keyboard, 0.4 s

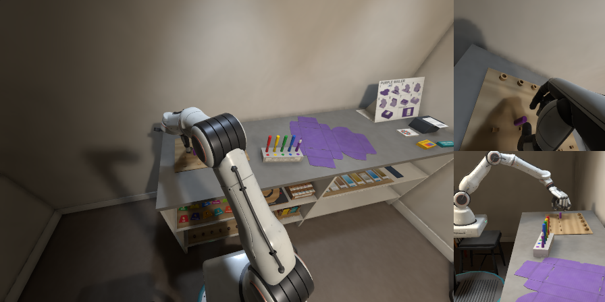R -192 655 717, 9 100 -2, 28 -1 96, 21, tips 24 36 154, 24 97 157, 9 61 106, -14 57 94, -30 55 84. Base. Camera 1519, 0 69 72, 100 0 0

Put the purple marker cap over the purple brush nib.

> f14 x7 thumb 0 5 0 index 0 -4 0
